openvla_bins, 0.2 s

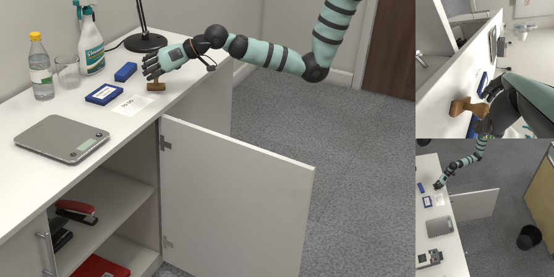R -167 -213 1768, -58 21 79, -70 38 -61, 47, tips 15 16 125, 23 78 125, 5 78 125, -13 77 122, -34 77 109. Base. Camera 1575, 2 -84 -54

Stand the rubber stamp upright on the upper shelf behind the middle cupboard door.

128 128 129 128 128 128 115 128 126 129 128 127 129 128 128 129 128 128 128 128 128 128 128 128 128
